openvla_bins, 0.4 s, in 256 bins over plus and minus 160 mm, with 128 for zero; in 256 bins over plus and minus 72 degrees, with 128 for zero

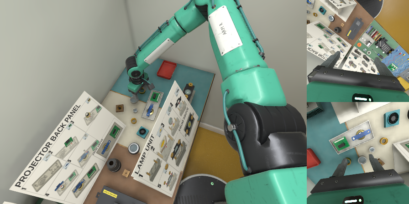R -66 -46 889, 7 50 86, -54 75 -39, 70. L -236 269 300, 6 50 86, 8 86 -51, 110. Base. Camera 853, -6 -50 -86

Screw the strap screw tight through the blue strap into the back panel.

124 123 121 128 128 128 162 128 128 128 128 128 128 255 128 128 128
